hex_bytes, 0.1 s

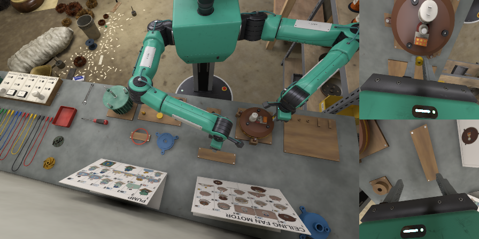R 89 877 230, 0 100 0, -38 0 -93, 80. L 389 877 352, 1 100 0, 21 0 98, 18. Base. Camera 1810, -11 92 38, 99 12 0

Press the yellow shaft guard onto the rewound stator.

8008008008008008004588F97F47BE800800800FFF800800800
